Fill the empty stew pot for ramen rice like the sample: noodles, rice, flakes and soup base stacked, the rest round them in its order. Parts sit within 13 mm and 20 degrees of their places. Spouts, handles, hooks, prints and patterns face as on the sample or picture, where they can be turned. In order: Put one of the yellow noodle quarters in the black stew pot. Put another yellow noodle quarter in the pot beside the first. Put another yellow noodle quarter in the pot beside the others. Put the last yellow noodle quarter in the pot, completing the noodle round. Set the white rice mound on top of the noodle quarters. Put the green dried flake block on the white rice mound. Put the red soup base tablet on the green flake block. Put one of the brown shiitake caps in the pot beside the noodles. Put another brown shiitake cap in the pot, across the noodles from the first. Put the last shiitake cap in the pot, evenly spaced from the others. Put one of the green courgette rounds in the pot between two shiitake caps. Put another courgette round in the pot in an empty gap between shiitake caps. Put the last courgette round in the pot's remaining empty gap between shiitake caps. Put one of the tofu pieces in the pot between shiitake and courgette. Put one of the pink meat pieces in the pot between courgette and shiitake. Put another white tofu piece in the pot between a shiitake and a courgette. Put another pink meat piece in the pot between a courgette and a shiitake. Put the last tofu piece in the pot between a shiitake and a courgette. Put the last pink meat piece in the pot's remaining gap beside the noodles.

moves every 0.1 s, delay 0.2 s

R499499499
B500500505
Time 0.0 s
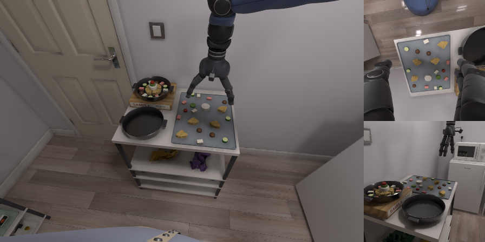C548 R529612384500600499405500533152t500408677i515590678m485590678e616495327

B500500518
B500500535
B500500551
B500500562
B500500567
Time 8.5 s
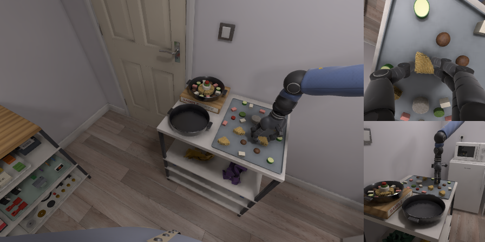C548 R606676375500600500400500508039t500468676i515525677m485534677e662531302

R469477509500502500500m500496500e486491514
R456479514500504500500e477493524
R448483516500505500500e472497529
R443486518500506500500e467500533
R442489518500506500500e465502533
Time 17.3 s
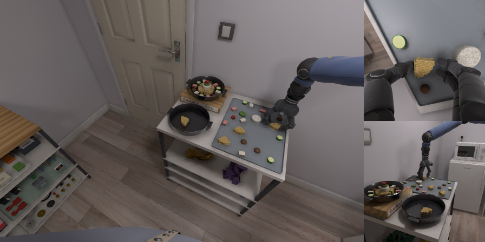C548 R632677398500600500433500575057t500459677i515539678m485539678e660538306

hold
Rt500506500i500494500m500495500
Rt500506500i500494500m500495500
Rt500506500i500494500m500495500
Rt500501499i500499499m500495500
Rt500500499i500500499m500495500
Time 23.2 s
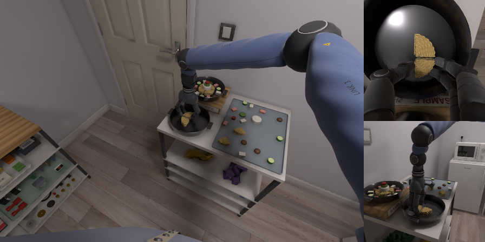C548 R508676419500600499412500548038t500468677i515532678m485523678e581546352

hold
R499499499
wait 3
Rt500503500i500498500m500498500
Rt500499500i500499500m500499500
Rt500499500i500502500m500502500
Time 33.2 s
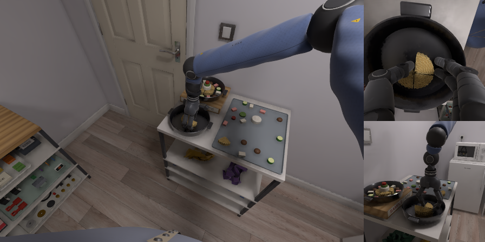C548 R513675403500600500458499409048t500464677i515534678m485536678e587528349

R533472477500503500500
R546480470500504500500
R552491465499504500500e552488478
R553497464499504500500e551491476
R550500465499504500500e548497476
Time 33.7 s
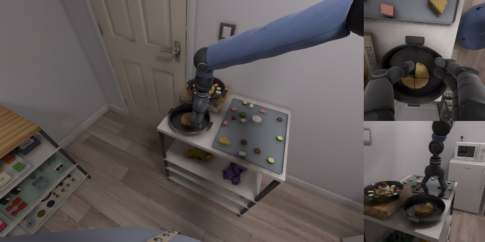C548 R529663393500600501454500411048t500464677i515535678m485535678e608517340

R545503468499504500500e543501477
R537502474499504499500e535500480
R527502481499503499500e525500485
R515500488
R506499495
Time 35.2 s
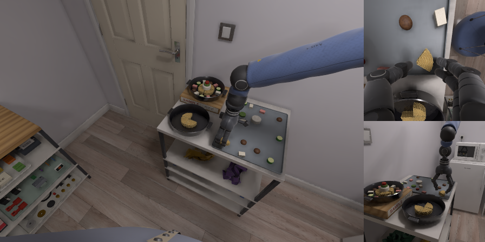C548 R555674375500600499447499415055t500460677i515538678m485538678e629523330

R499501499
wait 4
R499498500
hold
R498498500
Re498499501
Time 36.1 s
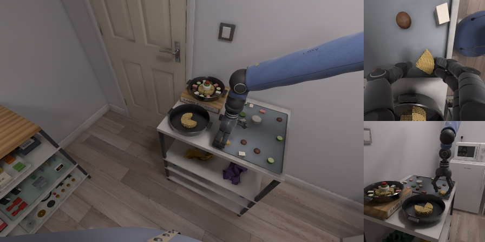C548 R555676375500600499447499415055t500460677i515538678m485538678e629524330

hold
hold
Rt500505500i500495500m500495500
hold
Rt500505500i500495500m500495500
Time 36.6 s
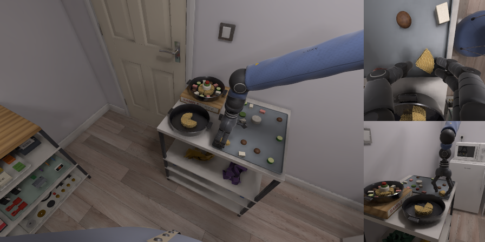C548 R555676375500600499447499415054t500461677i515538678m485537678e628523331

Rt500505500i500495500m500495500
Rt500505500i500495500m500495500
Rt500501500i500499500m500495500
Rt500502499i500499499m500499499
Rt500506498i500496499m500497499
R499497499t500507498
R499494499m500496499
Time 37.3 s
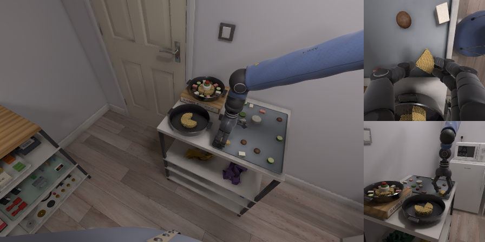C548 R555676375500600499447499415043t500466677i515532678m485531678e628523331

R499490500i500496499
R498487500i500495499
R496484503500497500500
R493483507500490500500
R489483511500481500500
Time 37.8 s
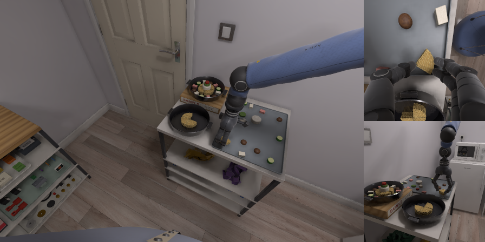C548 R554672375500600499448499415041t500468676i515532678m485531678e628520330

R485484515500473500500e480483507
R483486519500469500500e474483510
R481487521500467500500e471485511
R480490522500467500500e473491511
R479491523501467500500e480504511
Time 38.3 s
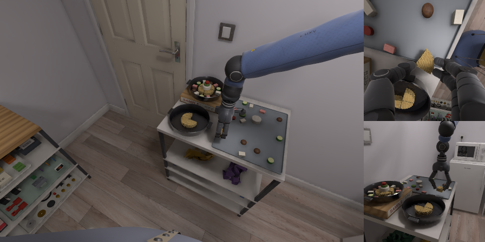C548 R548664383500600499488499401041t500468676i515531678m485531678e617511333

R479492523501467500500e481507511
R479494523501466500500
R478494524501466500500
R478496524500466500500e472502512
R479498523500466500500e478509511
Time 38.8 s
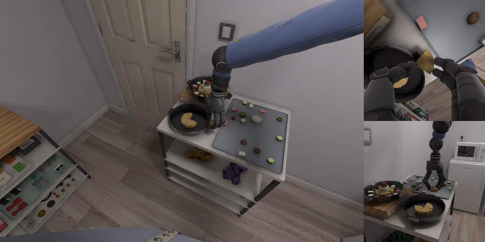C548 R537661396500600500548500412041t500468676i515531678m485531678e604510339

R480499521501467500500e475507511
R482499519501467500500e477508510
R484500517501466500500e481510509
R486502514501466500500e480506507
R488502512501467500500e483506506
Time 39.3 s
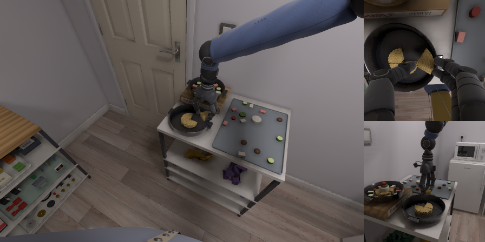C548 R528660408500600499590500457041t500468676i515531678m485531678e592513344

R490502509500471500500e490512506
R493502507500478500500e492510505
R495502504500485500500e492504503
Re494502502
hold
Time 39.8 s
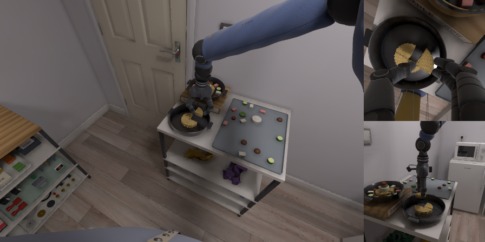C548 R523662413500600499600500507041t500468676i515531678m485531678e586514346

hold
hold
R500510499
R500521498501501500500
R500525498e504528506
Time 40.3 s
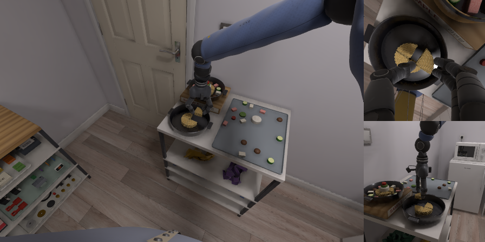C548 R523664414500600499600500510041t500468676i515531678m485531678e586515346

R500520499500501500500e509532505
R499515499e506526504
R499511499
R498505499
R498501499
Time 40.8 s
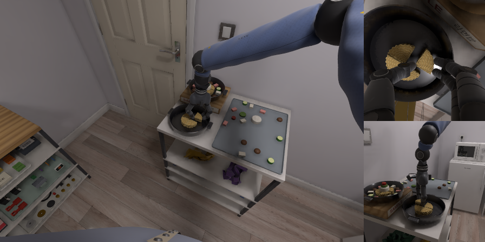C548 R523674413500600499600500508041t500468676i515531678m485531678e588526348

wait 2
Rt500504499i500497499
Rt500501500i500499500m500499500
Rt500499500i500501500m500501500
Rt500498500i500502500m500502500
Rt500498500i500503500m500503500
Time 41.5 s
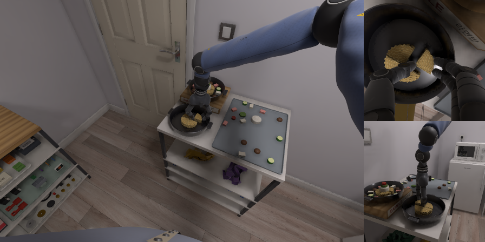C548 R523675413500600499600500508042t500467676i515532678m485531678e588527348

hold
Rt500499500
Ri500502500
Ri500502500
R500496499500500504500i500503500
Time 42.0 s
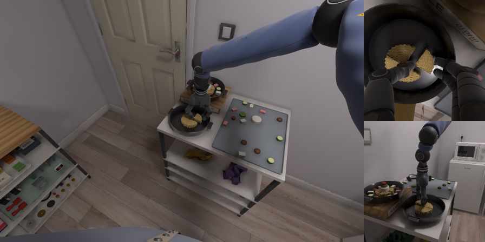C548 R523675413500600500600500509046t500465676i515533678m485534678e588527348

R500493499499500509500
R501493499499500512500i500501500
R499495500499500512500
R496496499499500510500
R492498498499500508500
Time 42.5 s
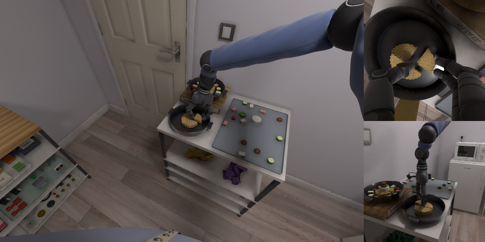C548 R523673413485599498599515508047t500465676i515535678m485534678e600529345

R490499497500500505500t500499500
R491499498
R493499498
R495498499
R498490499
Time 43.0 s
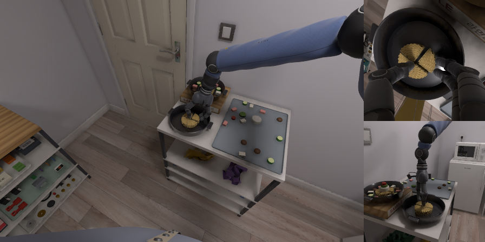C548 R519672412478597498597522508048t500464676i515535678m485534678e604532344

R503480499
R518475499500499498500m500501500
R534475499500498495500
R548480500501496492500
R556486500502495490500
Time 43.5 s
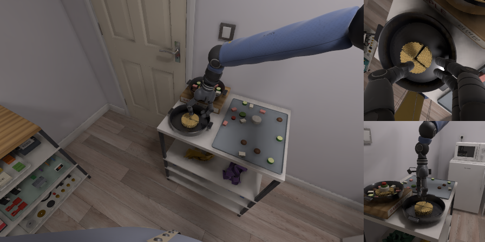C548 R526663412481598498598519510049t500464676i515535678m485535678e607524341

R561492500501494489500e510483491
R562495500501494489500e515496492
R563499500500495491500e521501490
R562500500500495494500e527507488
R563501500500494497500e533511485
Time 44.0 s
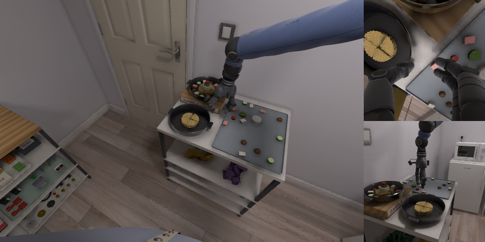C548 R559660412497600499598503520049t500464676i515535678m485535678e616516335

R563504500500494499500e532512485
R563505500500495499500e527506485
R561507499500495499500
R555507500500495499500
R548508500500495499500
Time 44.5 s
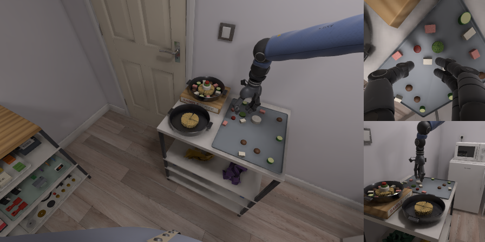C548 R593663412500600499595501530049t500464676i515535678m485535678e632519326

R537507500501495499500
R524506499
R512502499500499500500
hold
hold
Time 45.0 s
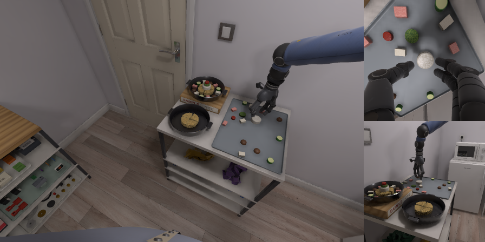C548 R610667412500600499593501536049t500464676i515535678m485535678e638521323

hold
hold
R498509499t500495500i500504500m500504500
R497519499t500493500i500507500m500507500
R497523499
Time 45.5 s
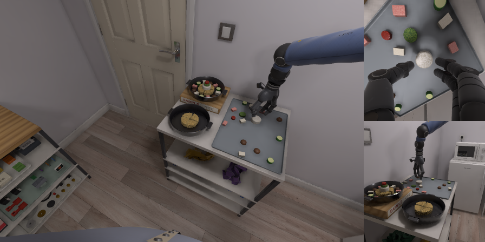C548 R610668413500600499593501536051t500463676i515536678m485536678e638522323

R499518499
R499513499
R499508500501499499500
R498504499
R498501499
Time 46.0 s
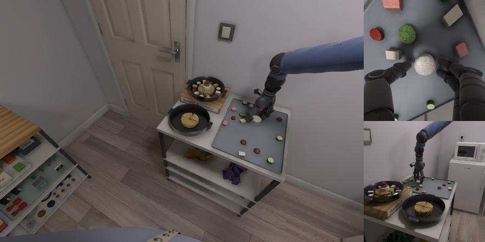C548 R610678412500600499593500537062t500457676i515542678m485542678e637528325

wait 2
Rt500504500i500496500m500496500
Rt500505500m500495500
Rt500505500i500495500
Rt500505500i500496500m500495500
Rt500505500i500495500m500495500
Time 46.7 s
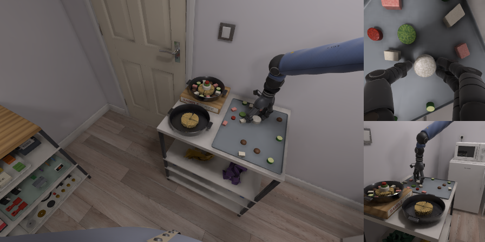C548 R610678412500600500593500537055t500461676i515539678m485538678e637528325

Rt500505500i500496500m500495500
Rt500501500i500496500m500500501
Rt500499500i500496500m500501500
Rt500502499i500499500m500498499
Rt500507499i500498500m500495499
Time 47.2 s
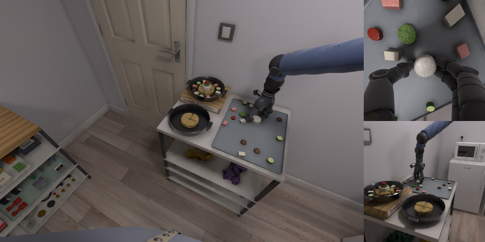C548 R610678412500600500593500537047t500465677i515534678m485535679e637528325

R499497499
R498490499i500498499
R495482499i500496499
R482476499t500504499m500495499
R467475499
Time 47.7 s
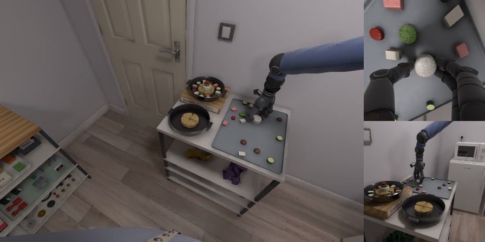C548 R609675412500600500593500537045t500467677i515534678m485534678e637526324

R452479499
R443485499
R439489499
R438491498
R438493498
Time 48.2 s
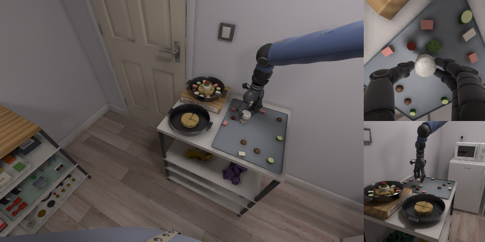C548 R585666412501600500593499537045t500466677i515533678m485534678e629521329

R438495498e467502519
R438496498
R437496498500500501500
R438497498
R438498498
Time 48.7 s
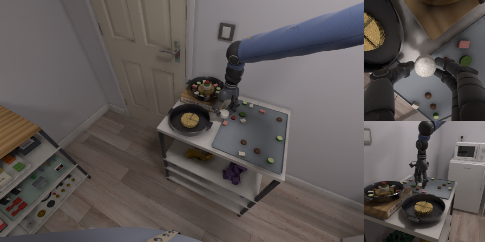C548 R553664411500600500593500537045t500466677i515533678m485534678e612520338

R438499498
R440500498
R445499498
R452499499
R463499499
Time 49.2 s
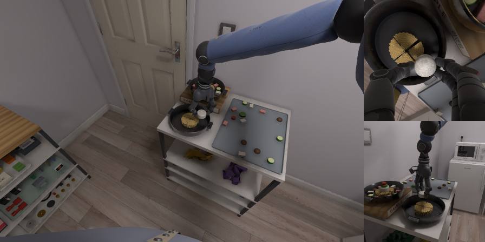C548 R522664411500600500593500537045t500466677i515533678m485534678e593524346

R475499498
R487499499
hold
hold
hold
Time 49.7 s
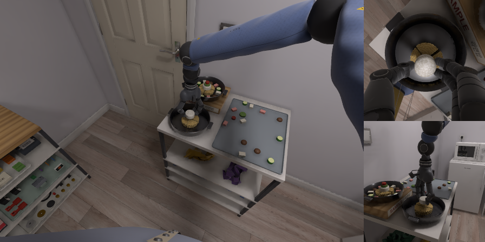C548 R510664411500600500593500537045t500466677i515533678m485534678e584525349

hold
R500508500
R500516501
R500517501
R499511500
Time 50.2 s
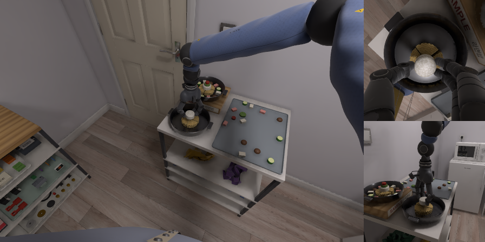C548 R511667411500600500593500537045t500466677i515533678m485534678e584528350

R499506499
hold
hold
hold
Rt500503499i500498499m500497499
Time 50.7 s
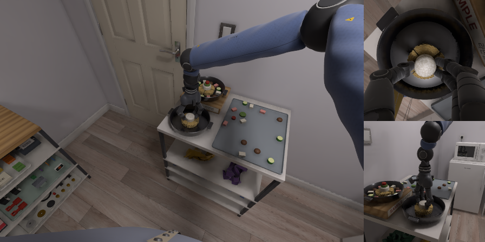C548 R511671411500600500593500537045t500466677i515533678m485534678e584530350

Rt500501500i500499500m500499500
Rt500499500i500501500m500501500
Rt500498500i500502500m500502500
Rt500497500i500504500m500504500
Rt500496500i500505500m500505500
Rt500495500i500505500
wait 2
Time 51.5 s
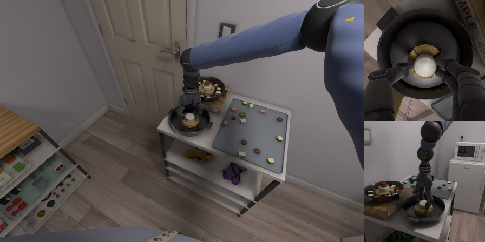C548 R511671411500600500593500537054t500462677i515538678m485538678e584530350

hold
R499497499
R499491499
R502483500
R515479502
R530479505
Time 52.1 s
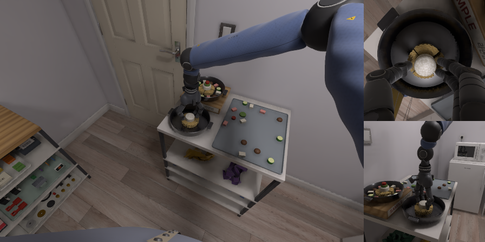C548 R511669411500600500593500537058t500459677i515540678m485540678e585528349

R545484507
R554491508e529491490
R558497509
R558499509
R557502509
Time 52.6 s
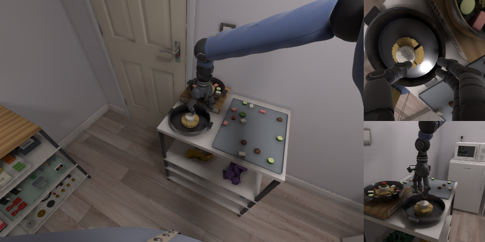C548 R532661415500600500593500537058t500459677i515540678m485540678e599521344

R557503509
R557505509
R558506509
R557506509500501499500
R555505508
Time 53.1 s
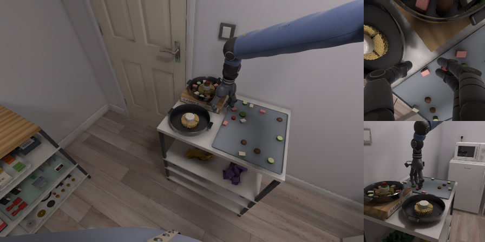C548 R563664420499600500593501537058t500459677i515540678m485540678e615522338

R550504508
R543503507
R532502505
R522500503
R511499501
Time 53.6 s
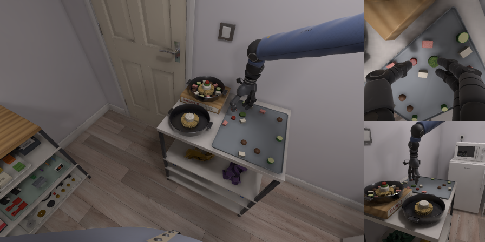C548 R589667424499600499593501536058t500459677i515540678m485540678e623524334

hold
hold
hold
R498509499t500505500i500495500m500495500
R498519498
R498523498t500505500i500495500m500495500
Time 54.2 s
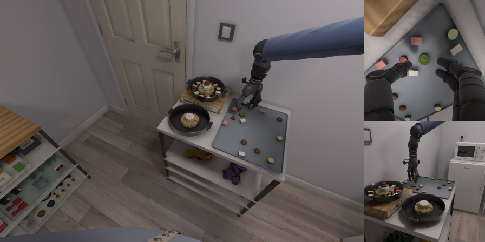C548 R594667425500600500593500536058t500459677i515540678m485540678e623525334

R498518499i500499500m500499500
R498513499t500505499i500497500m500496500
R498509499t500502500i500499500m500499500
Rt500499500i500499500m500499500
R499501499t500498500
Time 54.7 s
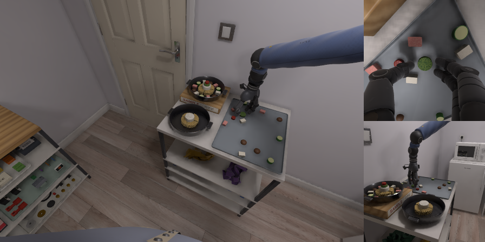C548 R593678424500600499593500536045t500466676i515534678m485534678e622532335

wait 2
Rt500504500i500496500m500496500
Ri500495500m500495500
Rt500505500m500495500
Rt500505500i500495500m500495500
R499498499t500505500i500496500m500495500
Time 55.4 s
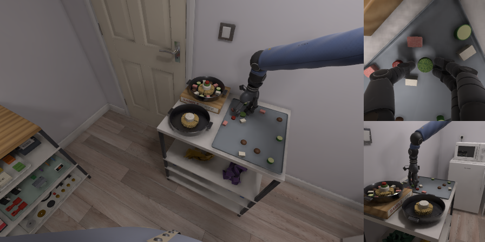C548 R593679424500600500593500536039t500468676i515530678m485530678e623532335

Rt500505500i500496500m500495500
Rt500501500i500496500m500499500
Rt500499500i500495500
Rt500503499i500499499m500498499
Rt500506498i500499499m500496499
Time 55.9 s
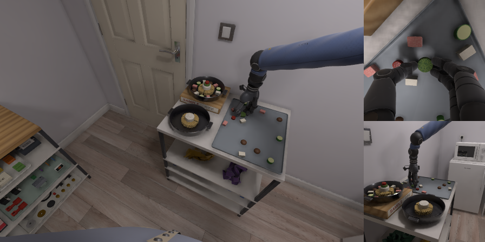C548 R593679424500600500593500536031t500472677i515525678m485526678e623532335

R499497499t500505499i500500499
R498490499
R495482499i500498499
R482478497i500498500
R468477494
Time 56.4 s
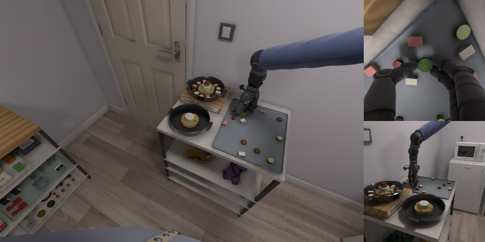C548 R593676424500600500593500536029t500473677i515526678m485525678e623530335

R454478492
R446481490t500504499
R441484490i500497499m500496499
R442487490
R441489489
